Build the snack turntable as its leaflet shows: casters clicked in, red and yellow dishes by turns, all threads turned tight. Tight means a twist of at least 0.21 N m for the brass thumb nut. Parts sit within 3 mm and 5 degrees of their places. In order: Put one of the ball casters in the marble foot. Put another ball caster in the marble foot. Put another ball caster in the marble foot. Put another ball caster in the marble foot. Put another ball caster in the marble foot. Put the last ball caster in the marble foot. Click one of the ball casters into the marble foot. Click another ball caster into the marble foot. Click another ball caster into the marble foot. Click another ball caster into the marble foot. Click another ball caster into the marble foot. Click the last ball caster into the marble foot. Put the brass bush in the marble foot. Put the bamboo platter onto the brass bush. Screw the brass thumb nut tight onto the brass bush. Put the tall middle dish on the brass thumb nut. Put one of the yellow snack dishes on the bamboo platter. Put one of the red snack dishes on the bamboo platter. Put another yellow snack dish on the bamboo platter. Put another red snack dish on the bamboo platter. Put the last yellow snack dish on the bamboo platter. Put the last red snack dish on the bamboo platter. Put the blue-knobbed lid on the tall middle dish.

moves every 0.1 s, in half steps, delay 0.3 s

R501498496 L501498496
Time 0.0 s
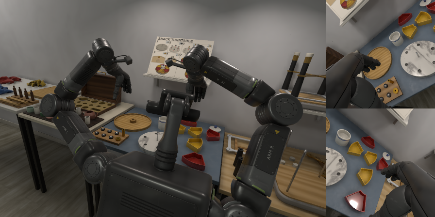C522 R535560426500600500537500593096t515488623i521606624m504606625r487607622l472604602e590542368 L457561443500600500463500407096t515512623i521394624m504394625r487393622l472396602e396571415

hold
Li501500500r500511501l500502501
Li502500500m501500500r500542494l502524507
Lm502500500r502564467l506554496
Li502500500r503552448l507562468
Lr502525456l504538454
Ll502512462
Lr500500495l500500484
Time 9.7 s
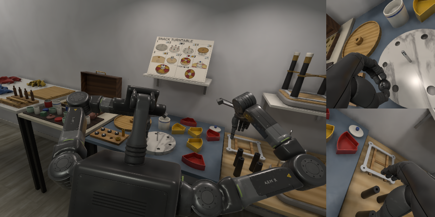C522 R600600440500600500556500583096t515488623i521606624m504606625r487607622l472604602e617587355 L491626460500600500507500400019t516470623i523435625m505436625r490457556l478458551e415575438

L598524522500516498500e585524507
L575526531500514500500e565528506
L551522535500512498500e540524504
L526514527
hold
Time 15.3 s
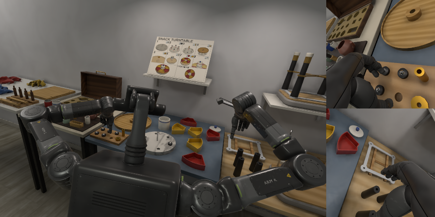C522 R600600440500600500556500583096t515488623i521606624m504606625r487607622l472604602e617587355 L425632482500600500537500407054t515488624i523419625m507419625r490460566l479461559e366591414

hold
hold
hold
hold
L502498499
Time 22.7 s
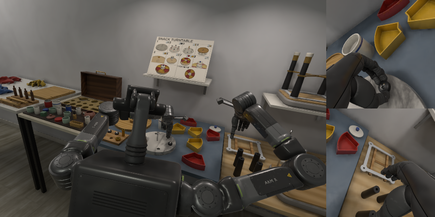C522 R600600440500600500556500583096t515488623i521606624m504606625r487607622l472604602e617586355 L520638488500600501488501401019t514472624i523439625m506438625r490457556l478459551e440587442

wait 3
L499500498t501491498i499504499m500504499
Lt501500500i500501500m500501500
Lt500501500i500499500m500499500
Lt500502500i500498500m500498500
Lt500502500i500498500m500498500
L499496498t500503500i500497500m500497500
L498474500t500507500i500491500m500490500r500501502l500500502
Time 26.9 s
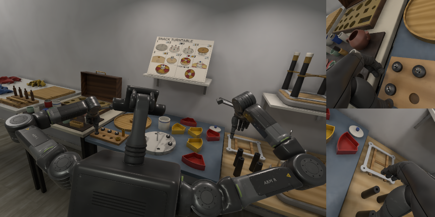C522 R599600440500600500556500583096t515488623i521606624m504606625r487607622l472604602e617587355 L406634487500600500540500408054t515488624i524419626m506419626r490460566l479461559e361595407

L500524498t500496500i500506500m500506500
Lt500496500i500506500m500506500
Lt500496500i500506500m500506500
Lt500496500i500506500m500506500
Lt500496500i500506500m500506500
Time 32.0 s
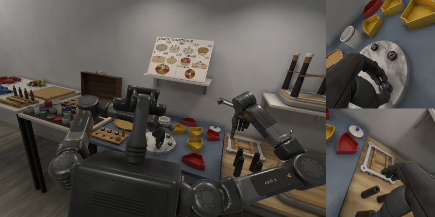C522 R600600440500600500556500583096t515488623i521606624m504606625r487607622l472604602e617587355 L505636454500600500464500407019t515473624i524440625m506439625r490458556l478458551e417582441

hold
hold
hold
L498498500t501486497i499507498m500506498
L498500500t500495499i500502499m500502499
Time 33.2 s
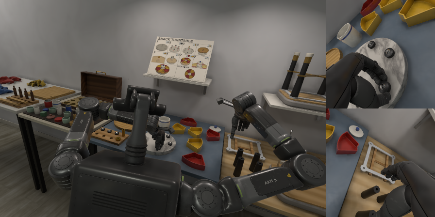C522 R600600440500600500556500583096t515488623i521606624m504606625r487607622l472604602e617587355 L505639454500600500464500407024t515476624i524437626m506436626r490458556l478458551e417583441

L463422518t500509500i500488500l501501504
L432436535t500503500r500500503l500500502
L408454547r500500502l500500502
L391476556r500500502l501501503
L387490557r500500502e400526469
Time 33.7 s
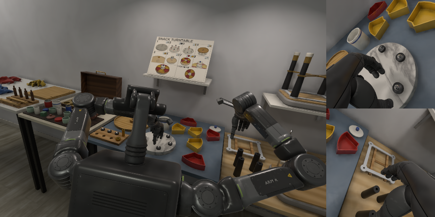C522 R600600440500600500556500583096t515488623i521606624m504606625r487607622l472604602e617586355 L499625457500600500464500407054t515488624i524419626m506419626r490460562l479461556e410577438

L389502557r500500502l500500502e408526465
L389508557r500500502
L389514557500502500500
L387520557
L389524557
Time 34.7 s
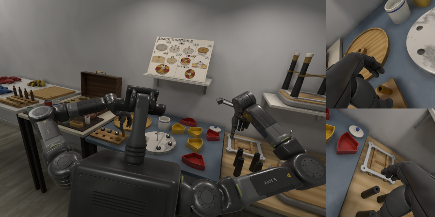C522 R599600440500600500556500583096t515488623i521606624m504606625r487607622l472604602e617587355 L448629485500600500463500407054t515487625i524419626m506419626r490460566l478461559e372592420

L474518512
hold
hold
hold
hold
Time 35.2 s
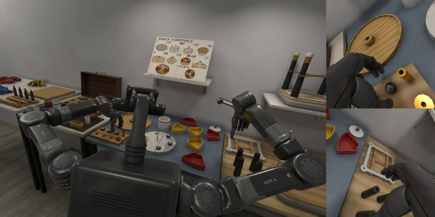C522 R599600440500600500556500583096t515488623i521606624m504606625r487607622l472604602e617587355 L437634490500600500463500407054t515487625i524419626m506419626r490460566l478461559e368595417

hold
hold
L502498499
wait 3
L499512498t500497500i500503500m500503500
L500524498500498498500t500495500i500505500m500505500
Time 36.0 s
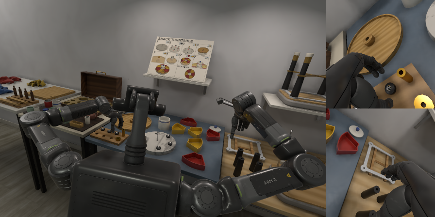C522 R599600440500600500556500583096t515488623i521606624m504606625r487607622l472604602e617587355 L437634490500600500463500407054t515487625i524419626m506419626r490460566l478461559e368595417

L500534498m500505500
L500528498t500496500i500505500m500506500
L499518498t500496500i500506500m500506500
Lt500496500i500506500m500506500
Lt500496500i500506500m500506500
Lt500495500i500506500m500506500
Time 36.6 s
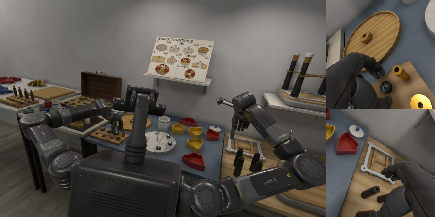C522 R599600440500600500556500583096t515488623i521606624m504606625r487607622l472604602e617587355 L438640490501600500464500407042t515482625i524425626m506425626r490460566l478461559e367598417

Lt500495500i500506500m500506500
Lt500495500i500506500m500506500
Lt500494500i500506500m500506500
Lt500494500i500506500m500506500
Lt500493500i500506500m500506500
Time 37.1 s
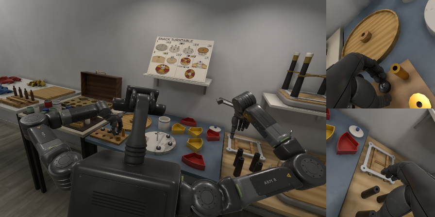C522 R599600440500600500556500583096t515488623i521606624m504606625r487607622l472604602e617587355 L438641490501600500464500407027t515477625i524434626m506435626r490460566l478461559e367598417

Lt500495499i500503499m500502499
Lt501488497i499505498m500504497r500499498l501500499
Lt501481494i498507497m500507496r500500497l501500497
Lt502480494i498508497m500508496
Lt502480494i498510496m500510496r500500497
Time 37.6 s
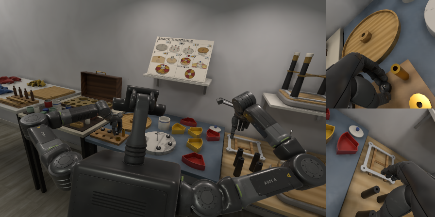C522 R600600440500600500556500583096t515488623i521606624m504606625r487607622l472604602e617587355 L438640490501600500464500407020t515475625i524439626m506439626r490460566l478461559e367598417

Lr500500497l501499497
L500494498m499510496
L500472498i499510497r500500497
L502448500l500500498
L514438510502500500500r499499497l500500498
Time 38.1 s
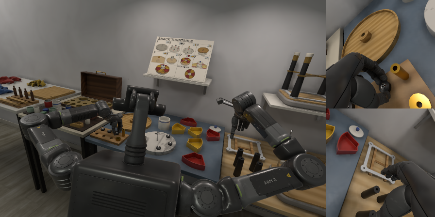C522 R599600440500600500556500583096t515488623i521606624m504606625r487607622l472604602e617587355 L438641490501600500464500407019t515473625i523439625m507439625r491460561l479461555e367598417

L531448518
L564460524e554468546
L591468525r500499499l500499499
L613476518
L619488511
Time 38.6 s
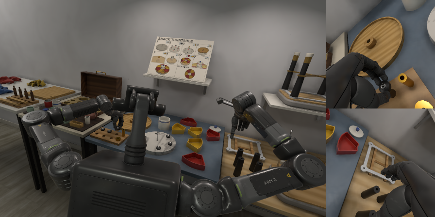C522 R599600440500600500556500583096t515488623i521606624m504606625r487607622l472604602e617587355 L441631492500600501464501407018t515473625i524439626m506440625r490459557l479460552e372593421

L623496504r500499499l500499499e592482554
L623502502e595482548
L622506497e599486543
L620512497e601496540
L614516497e597500532
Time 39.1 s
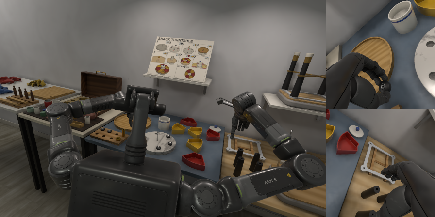C522 R600600440500600500556500583096t515488623i521606624m504606625r487607622l472604602e617587355 L468627496500600500464500407018t515473625i524439626m506440625r490458556l478459551e393587434

L602520496e594506527
L577522498e572508518
L554518499
L525512498
hold
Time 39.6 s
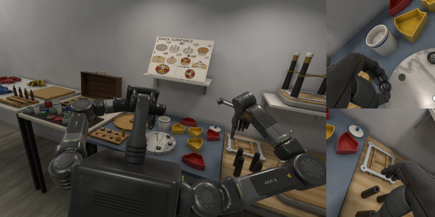C522 R600600440500600500556500583096t515488623i521606624m504606625r487607622l472604602e617587355 L496631496500600500464500407018t515473625i524439626m506440625r490458556l478458551e414587442

hold
hold
hold
hold
hold
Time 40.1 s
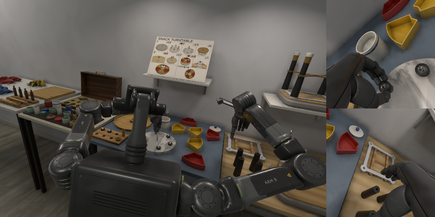C522 R600600440500600500556500583096t515488623i521606624m504606625r487607622l472604602e617586355 L501634496500600501464501407018t515473625i524439626m506440625r490458556l478458551e417588442

L496496499
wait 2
L496498499
hold
L498500500
L498506500
L500514500i498511496r499499500
L498518500
L498518500
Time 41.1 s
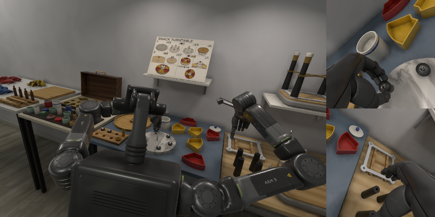C522 R600600440500600500556500583096t515488623i521606624m504606625r487607622l472604602e617586355 L500634496500600501464501407018t515473625i524439626m506440625r490458556l478458551e417588442

L498514500
L499510498
hold
hold
L498498500
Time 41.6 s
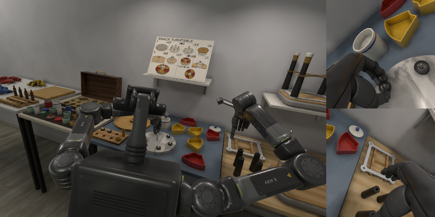C522 R600600440500600500556500583096t515488623i521606624m504606625r487607622l472604602e617586355 L501638497500600501464501407018t515473625i525440625m506440625r489457556l478458551e417590443

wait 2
Lt501490498i499505499m500504499
L499500498t500499500i500500501m500501500
Lt500501500i500499500m500499500
Lt500501500i500499500m500498500
Lt500502499i500498499m500498499
L498496500t500502500i500497500m500497500
L498476500t500508500i500490500m500490500r500501502l500501503
L494452499t500514500i499485500m500485500r500502506
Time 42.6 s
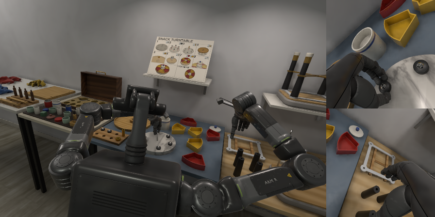C522 R600600440500600500556500583096t515488623i521606624m504606625r487607622l472604602e617587355 L501639497500600501464501407022t515475625i525438626m506438626r489457556l478458551e417591443

L474436498t500513500i499484500m500484500r500501505l501502506
L450440496t500506500e462472486
L416450498r500500502l500500503e436478482
L392464496r500500502l500500502e412488474
L377478498l500500502
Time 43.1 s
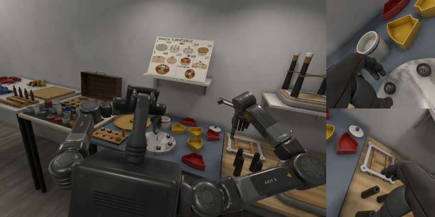C522 R600600440500600500556500583096t515488623i521606624m504606625r487607622l472604602e617586355 L498631496500600501464501407052t515488625i524421626m506421626r490459561l478460555e414587441

L375486498r500500502l501501502
L375492496
L376498494r500500502e410516455
L375502496r500501501e417518453
L375504498e424516450
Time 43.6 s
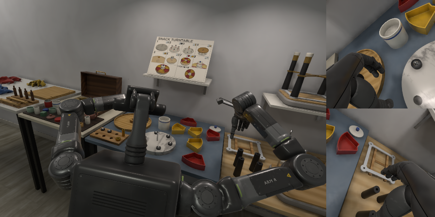C522 R600600440500600500556500583096t515488623i521606624m504606625r487607622l472604602e617587355 L472624496501600501464501407055t515488625i524418626m506419626r490459564l478461559e391587434

L375512498498500501500r500501501
L377518496
L386526496
L398532497
L429534497
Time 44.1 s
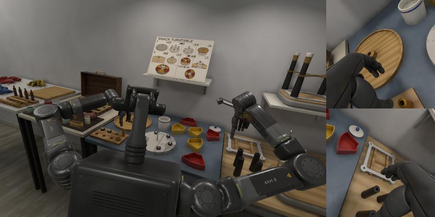C522 R600600440500600500556500583096t515488623i521606624m504606625r487607622l472604602e617587355 L443626496500600500463500407055t515488625i524418626m506419626r490460566l479461559e373592421

L455534497
L482522498
hold
hold
hold
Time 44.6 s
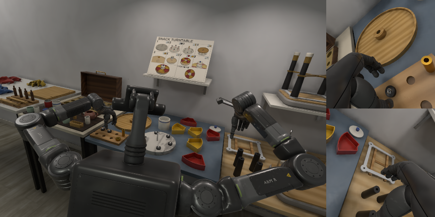C522 R599600440500600500556500583096t515488623i521606624m504606625r487607622l472604602e617587355 L425634495500600500463500407055t515488625i524418626m506419626r490460566l479461559e364598413

hold
hold
hold
L502498499
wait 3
L497510497t500497500i500503500m500503500
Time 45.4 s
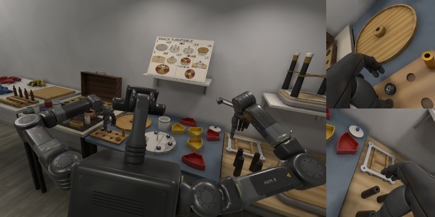C522 R599600440500600500556500583096t515488623i521606624m504606625r487607622l472604602e617587355 L425634495500600500464500407055t515488625i524418626m506419626r490460566l479461559e365598413

L497524497502502500500t500495500i500505500m500505500
L497534497m500505500
L499530498t500495500i500506500m500505500
L499518498t500496500i500506500m500506500
Lt500496500i500506500m500506500
Lt500495500i500507500m500506500
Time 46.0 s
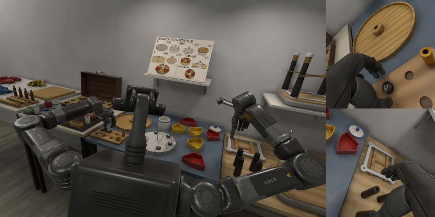C522 R599600440500600500556500583096t515488623i521606624m504606625r487607622l472604602e617587355 L424639495500600501463500407046t515484625i524423626m506423626r490460566l479461559e364600413

Li500507500m500506500
Lt500494500i500507500m500506500
Lt500494500i500507500m500506500
Lt500493499i500507499m500506499
Lt500493499m500506499
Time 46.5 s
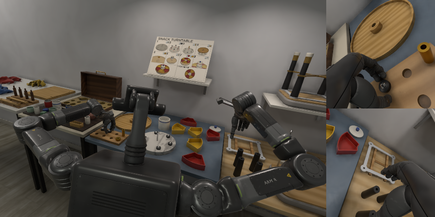C522 R599600440500600500556500583096t515488623i521606624m504606625r487607622l472604602e617587355 L424641495500600501463500407031t515479625i524433626m506432626r490460566l479461559e364600413

Lt500493499i500501499m500505499
Lt500495499i499504499m500501499
Lt501488497i499507498m500503498r500499498l500499498
Lt501483495i498510497m500507497r500500497l501500497
Lt502482495i498510497m500508497l501500497
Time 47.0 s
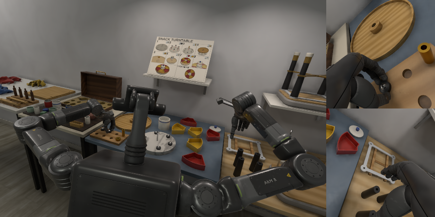C522 R599600440500600500556500583096t515488623i521606624m504606625r487607622l472604602e617587355 L424641495500600501463500407021t515474625i524438626m506439625r490460566l479461559e364600413

Li498511497r500500497l501499497
Lm500508497r500500497l501500498
L500494500l500500498e503490503
L500472500r500500497l500500498
L500448498
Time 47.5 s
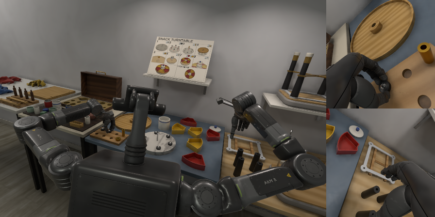C522 R599600440500600500556500583096t515488623i521606624m504606625r487607622l472604602e617587355 L424641495500600501463501407019t515473624i524439626m506439625r490460562l479460556e364600413

L506432493r500499497l500499498
L517434488
L543440476
L571446462r500499498l500499499
L593462449e527472525
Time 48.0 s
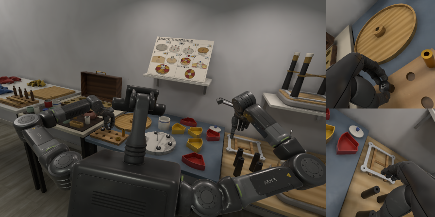C522 R599600440500600500556500583096t515488623i521606624m504606625r487607622l472604602e617587355 L425632495500600501463501407019t515473624i524439626m507439625r490460558l479460553e365596413

L602476445e532470529
L605492442r500498499l500499499
L605502442
L605510442
L605516442e559478544
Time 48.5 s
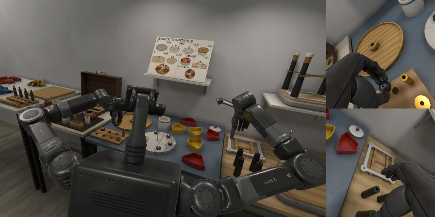C522 R599600440500600500556500583096t515488623i521606624m504606625r487607622l472604602e617587355 L444623485500600501463501407019t515473624i524439626m507439625r490458556l478459551e371590419

L605520444
L600522444
L595526447
L586530451
L565530463e557494529
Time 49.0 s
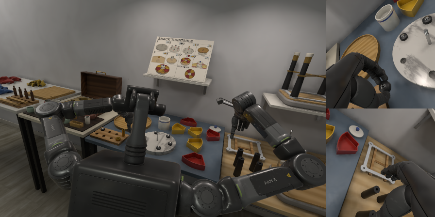C522 R600600440500600500556500583096t515488623i521606624m504606625r487607622l472604602e617587355 L469626472499600501463501407019t515473624i524439626m507439625r490457556l478458551e385586429

L541526475
L520514486
hold
hold
hold
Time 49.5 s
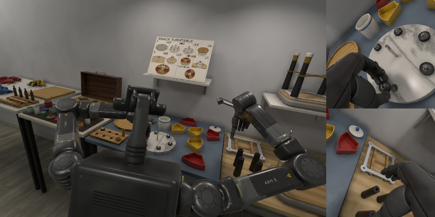C522 R600600440500600500556500583096t515488623i521606624m504606625r487607622l472604602e617587355 L485633463499600501463501407019t515473624i524439626m507439625r490457556l478458551e397585435

hold
Lt503482495
L496498499
hold
L496498499
hold
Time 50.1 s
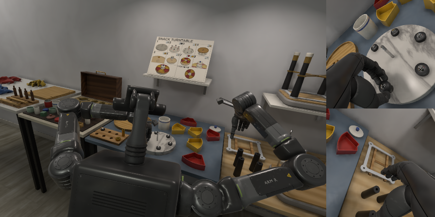C522 R600600440500600500556500583096t515488623i521606624m504606625r487607622l472604602e617587355 L486634463500600501463500407019t515473624i524439626m507439625r490457556l478458551e397585435

hold
L498506500
L498512500
L498518500
L498516500
L498514500
L499510498
